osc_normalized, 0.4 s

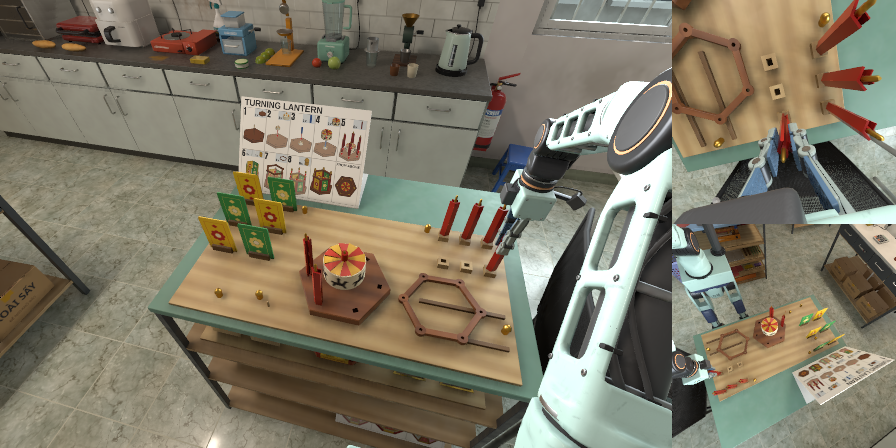R 605 -107 128, -1 0 -100, 100 3 -1, 17. Base. Camera -1 155 720, 68 17 -71, 25 -97 0

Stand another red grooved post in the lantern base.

[-0.001, 0.006, 0.212, 0.000, 0.001, -0.014, 0.88, 0.000, 0.000, 0.000]
